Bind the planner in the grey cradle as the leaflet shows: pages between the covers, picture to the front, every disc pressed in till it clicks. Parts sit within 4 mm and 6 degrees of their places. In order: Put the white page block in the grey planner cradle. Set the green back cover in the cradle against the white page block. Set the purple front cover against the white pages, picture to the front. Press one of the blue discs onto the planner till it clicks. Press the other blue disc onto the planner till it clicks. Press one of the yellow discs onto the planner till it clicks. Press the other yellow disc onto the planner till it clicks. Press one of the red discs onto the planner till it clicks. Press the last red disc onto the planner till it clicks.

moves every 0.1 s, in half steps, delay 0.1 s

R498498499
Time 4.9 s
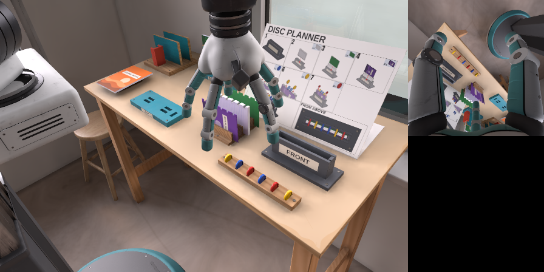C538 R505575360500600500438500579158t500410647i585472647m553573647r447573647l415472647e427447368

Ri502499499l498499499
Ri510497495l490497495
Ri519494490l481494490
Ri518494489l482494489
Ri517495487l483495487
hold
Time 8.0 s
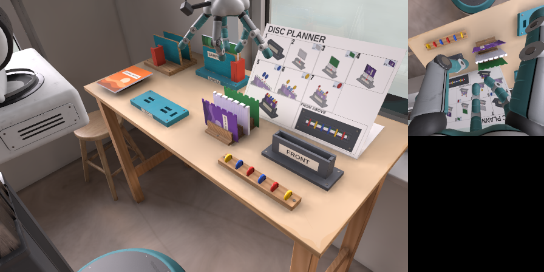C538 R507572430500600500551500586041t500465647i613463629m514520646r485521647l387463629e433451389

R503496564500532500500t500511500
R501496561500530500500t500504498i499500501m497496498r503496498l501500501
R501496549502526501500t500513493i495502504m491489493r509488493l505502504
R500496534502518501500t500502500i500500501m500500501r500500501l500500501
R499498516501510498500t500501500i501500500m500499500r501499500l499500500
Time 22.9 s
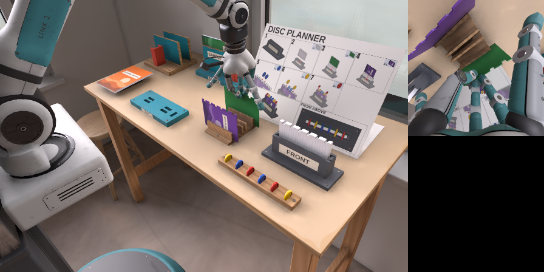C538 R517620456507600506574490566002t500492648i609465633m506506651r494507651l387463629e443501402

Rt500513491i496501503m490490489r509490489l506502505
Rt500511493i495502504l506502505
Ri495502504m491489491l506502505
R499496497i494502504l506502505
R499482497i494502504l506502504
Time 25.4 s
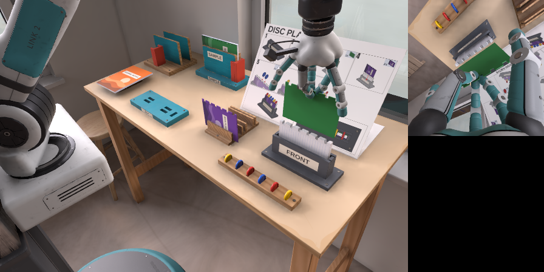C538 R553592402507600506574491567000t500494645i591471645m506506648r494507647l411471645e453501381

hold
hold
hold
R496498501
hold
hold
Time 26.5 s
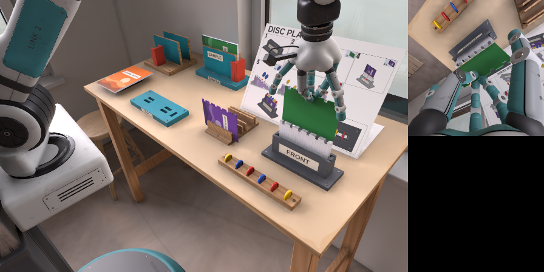C538 R553596402507600506574491567000t500494645i590471645m506506648r494507647l411471645e453502381

R495540496
R493536496
R495536496
R497536497501500498500
R499536497503500497500
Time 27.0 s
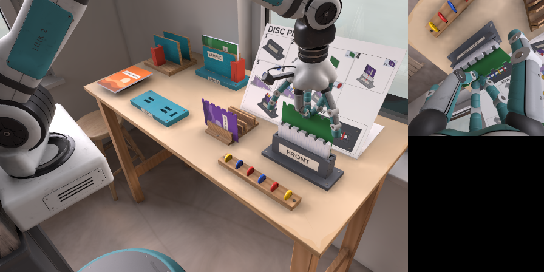C538 R553607401507600505574492567000t500494645i590471645m506506648r494507647l411471645e456504381

R497536497503500497500
R497530497t500509494i499500500m489488490
R498520499t500507496m492491493r507493494
Rt500502499i501500500m497497498r502497498
R497500501t500499500i501500500m500501500r500501500
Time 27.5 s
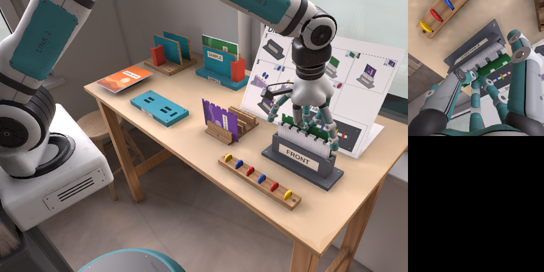C538 R553615401508599506574490566000t500494645i589471645m506507648r494507647l411471645e458506381

R498498499
Rm500500499r500500499
R498498499t500499499m500500499r500500499
Rt500497499m501502499r499502499
Rt500493500i507498496m503505499r497505499l492498496
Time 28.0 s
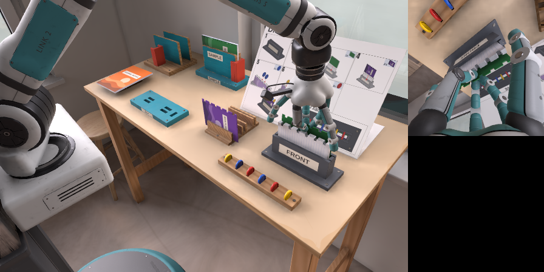C538 R553616401508599506574490566005t500491645i590471645m507508648r492508647l411471645e458506381

Rt500493501i513496492l487496492
Rt500496501i515495490m502503500r499503500l487496492
Rt500499501i515495490m500501500l488496492
Ri511496492l491497494
Rl493498494
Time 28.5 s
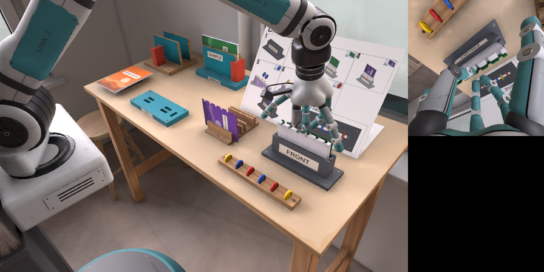C538 R552615401508599506574490566015t500485646i608465633m509512647r490513647l395466635e458506381

Rt500499501i503499497l494498495
hold
R498498499
R496486501i503499497l499500499
R488476505t500497501m501501500r499501500
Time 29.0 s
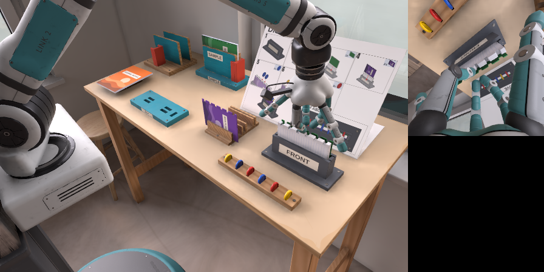C538 R552615401508599506574490566015t500485647i610464632m509513647r491513647l388463629e458506381

R464474522t500498500
R441482540
R427490552
R421498555
R420500554
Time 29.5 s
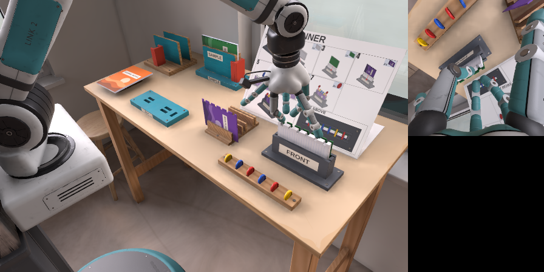C538 R539611410509599506574489566018t500483647i612464630m510513647r490514647l387463629e449499383

R420500554
R419500556
R417500555
R420500554501500503500
R420500552
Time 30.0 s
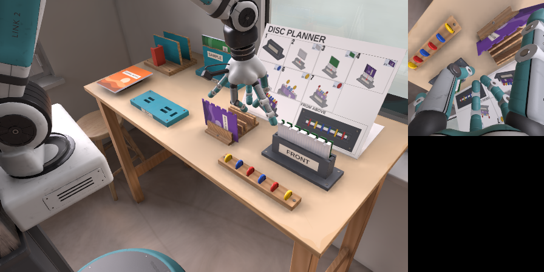C538 R517611426509599506574489566018t500483647i612464630m510514647r490514647l387463629e436492387

R425498551
R430498547
R447500533
R466500521
R484498510
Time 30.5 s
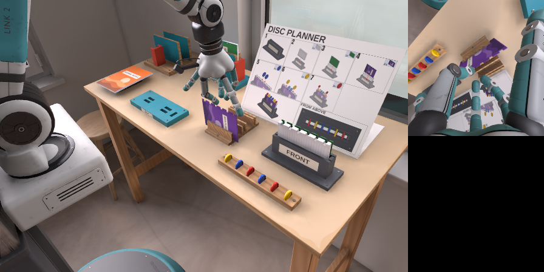C538 R499612439508599506574490566018t500483647i612464630m510514647r490514647l387463629e426489389

R496498501
hold
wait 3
R499498496
hold
R501498496
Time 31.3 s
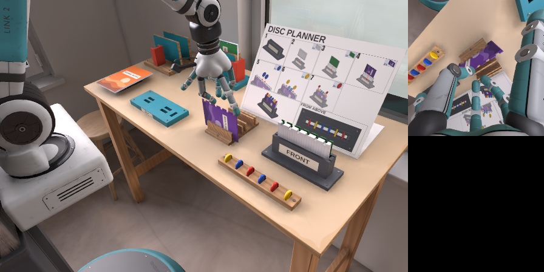C538 R498612439508600506574490566018t500483647i612464630m510514647r490514647l387463629e425489389

hold
hold
R499508497
R497516497
R499526497
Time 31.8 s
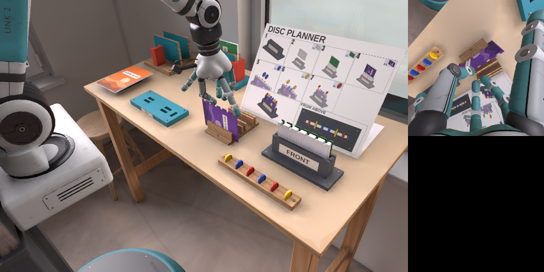C538 R498613439508600506574490566018t500483647i612464630m510514647r490514647l387463629e426489389

R499530497500498500500t500502500i501500499m499499500r501499500
R499526497t500505500m497496500r503496500
R499520497t500505500
R499510497t500505500m497496500r503496500
Rt500505500i502499498m496495500r504495500
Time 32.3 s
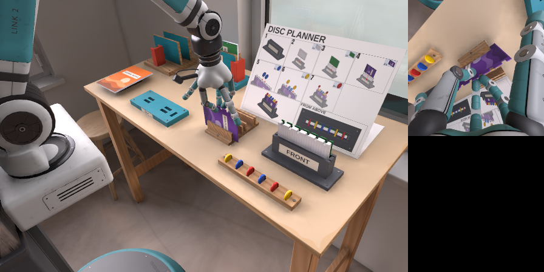C538 R498620439507600506573490567010t500487647i611464631m508510647r492511647l387463629e429491392

Rt500505500
Rt500506499m495494501r505494501
Rt500502498m495494500r505494500
Rt500506496i499500500m494494494r506494494l503501503
Rt500511493i496501503m492490490r508490490l506502505
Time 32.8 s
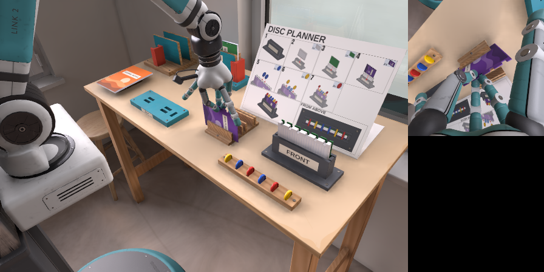C538 R498620439508600506574490567002t500491647i612464630m506506650r494506650l387463629e430491392

Rt500513491i493502506m491490489r509491489l506502505
Rt500513493i494502505r509490491l506502505
Ri496501503m491489491l506502505
R499496497t500511494i497501502r509489492l506502504
R499484497l506502504
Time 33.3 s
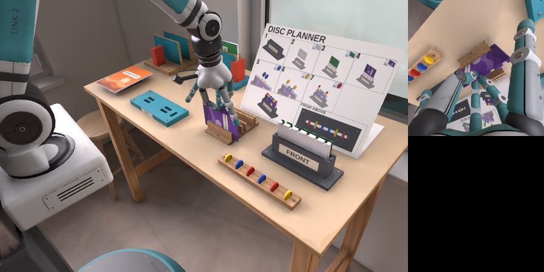C538 R498620439508600506574490567000t500494646i602467639m506507648r494507647l396466637e430491392

R499466497i498501501m491488491r510488491l506502504
R501438498i497501502l507502504
R504416495i496502503l507502504
R518412483i496502503l507502504
R538422468499500502500i498501501l506502503
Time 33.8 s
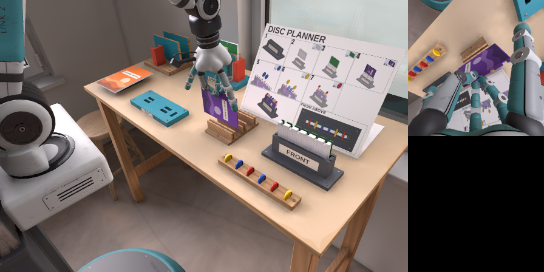C538 R499605438508599507573490567000t500494646i597468642m506507648r494507648l406469643e424488388

R560450452i501500499
R574476440i501499499
R578490435i498500501m490488491
R578492435
R578492433
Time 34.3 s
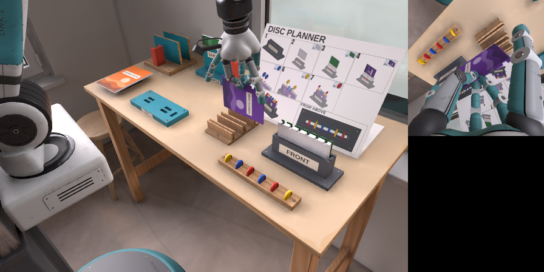C538 R517595424507600507574491567000t500494646i596469642m506507648r494507648l411471645e427488384

R580492433
R580492435
R577492437
R575492438
R569492442
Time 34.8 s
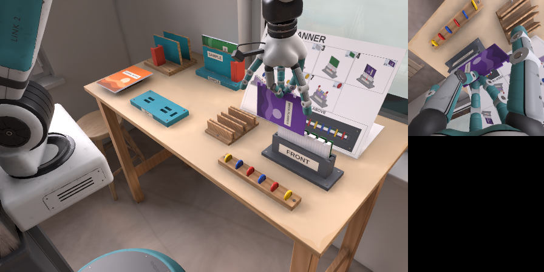C538 R539594406506600507573491567000t500494646i594469643m506507648r494507648l411471645e441494381

R550492455
R530494472
R514496488
hold
hold
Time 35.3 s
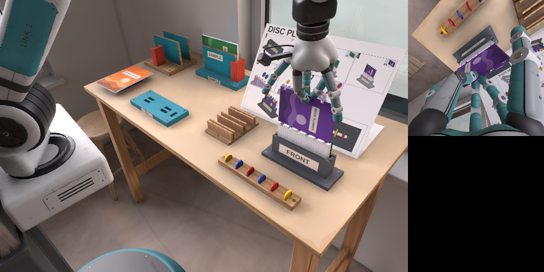C538 R550593398507600506573491567000t500494646i594469643m506507648r494507648l411471645e449499379

R496498499500502500500
hold
R498498499
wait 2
R497498501
Rt500510494i499501500r511488490
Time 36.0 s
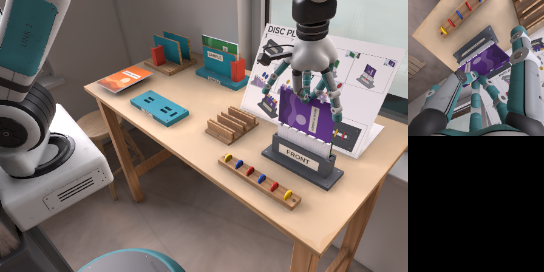C538 R549593398507600506574491567000t500494646i594469643m506507648r494507648l411471645e449499379

hold
Ri498501501
Ri497501501
hold
R496504499501500498500
R494516498
R497528497501500496500
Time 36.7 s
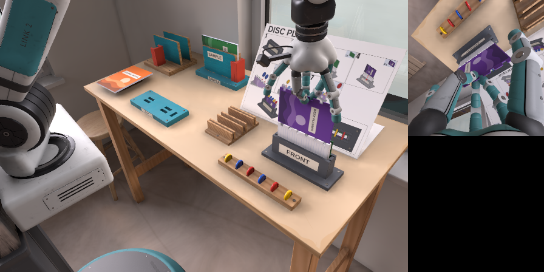C538 R549594398507600506574490567000t500494646i590471645m506507648r494507648l411471645e449499379

R500538500503500497500
R500550500503500499500i499500501m490490492r510489491
R502548501
R500544500
R498544499499500502500m491489491
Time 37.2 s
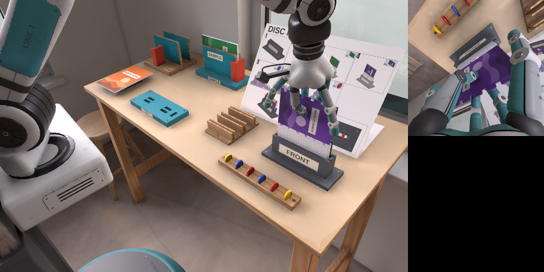C538 R550603398510599508574488566000t500494646i589471645m506507648r495507647l411471645e451500379

R498544499497500503500
R500546500
R499540502497500503500
R498530499
R498520499t500505497m495494496r505494496
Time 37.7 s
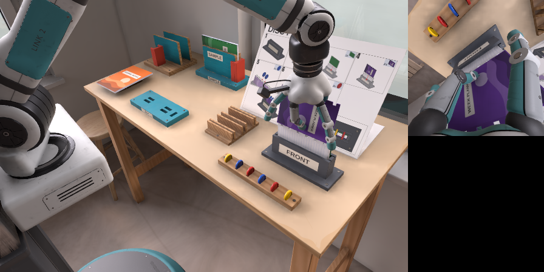C538 R550613399507600506574491566000t500494646i589471646m506507647r495507647l411471645e456504380

R496512499t500501500m499500500r500499500
Rt500499500m500501500r500501500
Rr500501499
Rt500499499m500500499r500500499
Rm501501499r500501499
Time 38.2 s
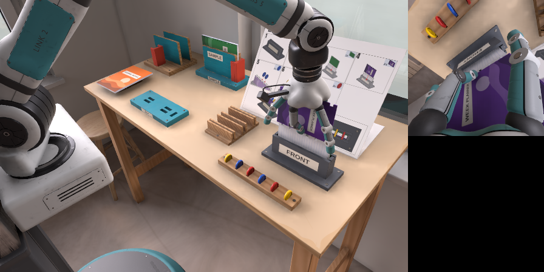C538 R550615399507600506574491566004t500492646i589471646m507508648r493509648l411471645e457505381

Rt500495500i502499499m503504500r498503500l498500499
Rt500492500i512496493m502504499r497504499l489496494
Ri518494489r498503500l484495491
Rt500497501i517495488r499502500l487496492
Ri511497492m500501500l488496491
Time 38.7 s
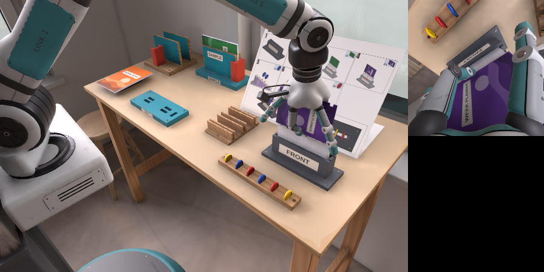C538 R550616399507600506574491566014t500485646i603466638m509512646r491512647l399467638e457505381

Rl491497493
Ri504499497l493498494
Ri504498496
hold
Rt500504500m498498500r502497500
Rt500506500i503499497m497496500r503495500
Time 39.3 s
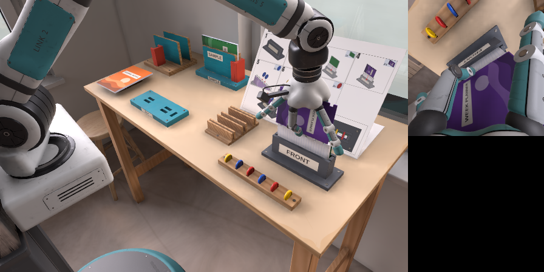C538 R550616399507600506574491566015t500485647i610464632m509512646r491513647l388464630e457505381

Rt500506500r503495500
Rt500506500m497496500r504495500
Rt500506500m496496500r505494502
Rt500500499m496495501r501499499
Rt500501498m495494501r502499497
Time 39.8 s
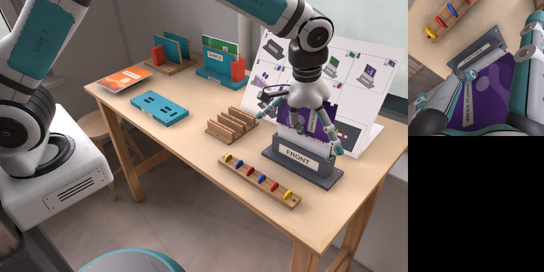C538 R550615399507600506574491566003t500492648i610464631m507508648r494508650l388464629e457505381

Rt500509495i501500499m495495495r506493494l501500501
Rt500514493i498501501m493493491r509489493l506502505
R499500497t500516491i495502504m492491489r511487492
Ri494502505r511486491l506502505
Rt500513492i496501503l506502505
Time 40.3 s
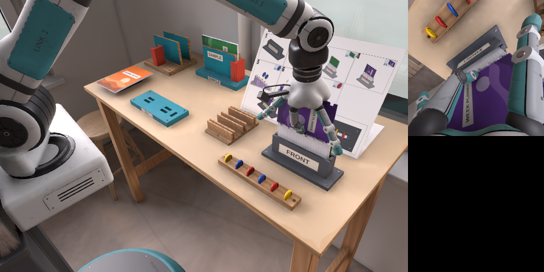C538 R550616399507600506574491566000t500494647i606466636m506507647r494507649l392465633e457505381

Ri498501501l506502505
Ri499500501l506502504
Rm492491493l506502504
Rr511486490l507502504
Rl507502504
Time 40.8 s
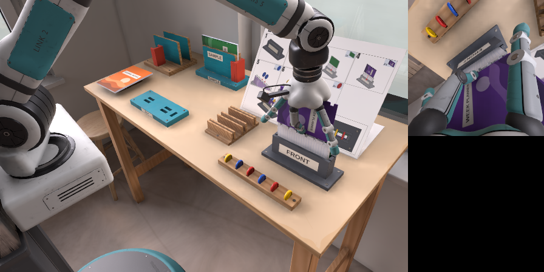C538 R550615399507600506574491566000t500494647i598468641m506507647r495507649l401468640e457505381

R498498499503500499500
R499496497503500497500i501500499r511485489l505501503
R499496497504502495500
R499498496506502494500
R499500496504502495500
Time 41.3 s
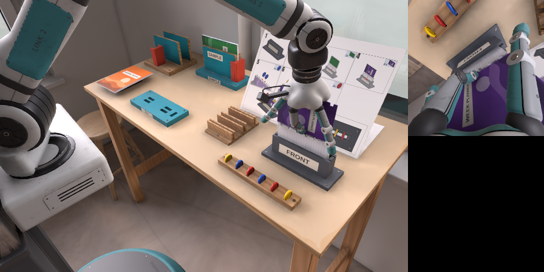C538 R550615398509599507574488566000t500494647i597468642m506507647r495506649l409470644e456504380

Rm493492494
Rt500507496i502499499m496496497r506492495
Rt500501500i501500500m499500500r500499500
R498500499t500499500m500501500r499501499
hold
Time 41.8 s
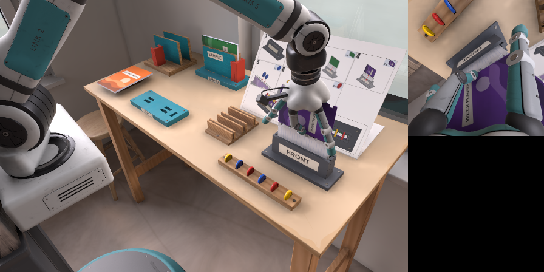C538 R550616398511599509575486565002t500493647i596469642m507507648r494507650l409470645e455503379

Rt500499499m500500499r499501498
Ri502499498m501501500l498499499
Rt500495499i504499498m502503499r498503499l497499498
Rt500495500
Rt500497500i507497495m500501500l494498496
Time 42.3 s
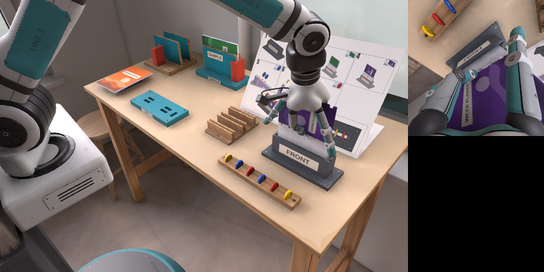C538 R550616398511599509575486565006t500490647i594470644m508509647r493509648l408470644e455503379

Ri508497494r500501499l487496492
Ri509497493l487496491
Ri509497493m499500500l488497491
Ri509497493r501500500l493498494
Rl492498493
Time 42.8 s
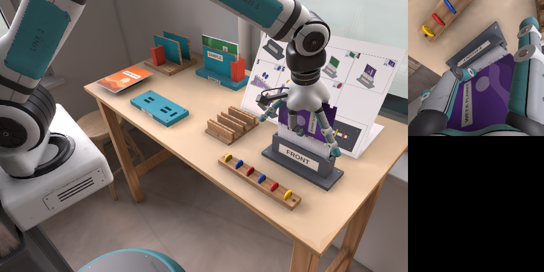C538 R550616398511599509575486565010t500487647i606465635m508510647r492511647l395466636e455503379

Ri503499497r501499500
R498478499i503499497
R498442499
R497416501499498502500l498499498
R497410503498498506500
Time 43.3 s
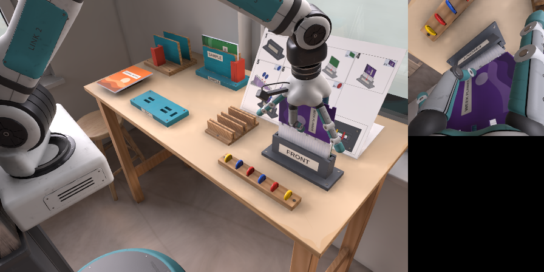C538 R550610398511599509575486565010t500487647i611464631m508510647r493510647l389464631e453502379

R496426505496498505500
R497450503497498503500
R497472501
R498488499499500502500
R498496499
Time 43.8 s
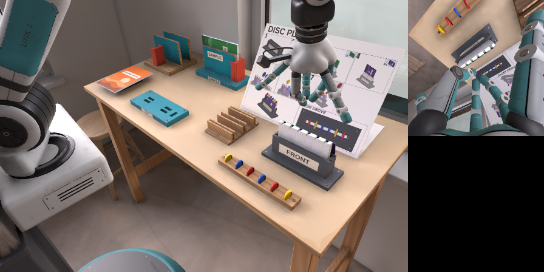C538 R550594399508599507574489566010t500487647i611464631m508510647r493510647l387463629e449499379

hold
Rt500504500m497497500r502497500
Rt500505500m496495500r503496500
Rt500505500m496495499r503495500
Rt500505500m495494501r505494502
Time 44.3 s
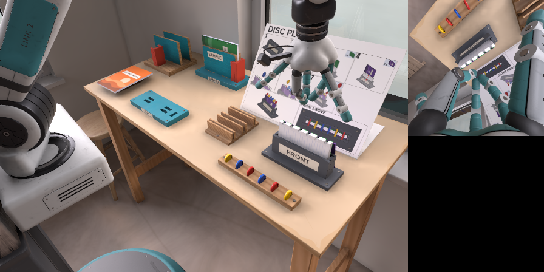C538 R550593399507600507574490566005t500490647i611464631m507509648r493509647l387463629e450499379

Rt500502499i501500499m495495499r505496500
Rt500507496i499500500m493492496r507494494l502501502
Rt500511493i497501503m489488493r510489490l505502505
Rt500506497i493502506m493494497r506495494l507502506
Rt500503499i496501503m494496498r505497497l507502506
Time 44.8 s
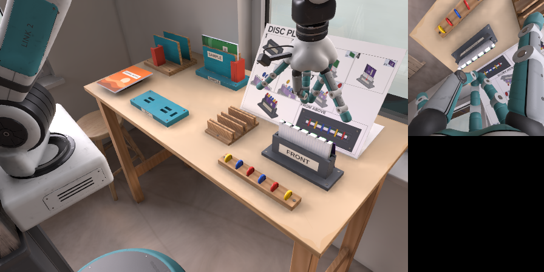C538 R550593399507600507574490566000t500494646i608465634m506504650r494504649l389464631e450499379

Ri498501501l504501503
Ri501500499
Rm494495497
Ri505498496l502500501
R500504500t500501498m496497497r504498497l501500500
R502514501497500501500t500492499i506498495m501505499r498506498l497499497
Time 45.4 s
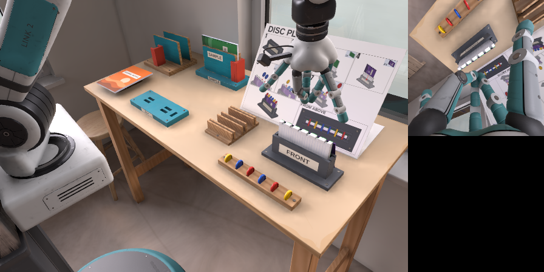C538 R550593399507600507574490566000t500494647i602467638m506504651r493505649l396466636e450499379

R504524501t500484500i506498495m508514499r492514499l492498493
R504528501497500503500t500483500m510517499r490516499l492498494
R504530499497500503500t500487501m511517500r493512499
R506530500497500503500i504499497m505508498l497499498
R504530501i504499497
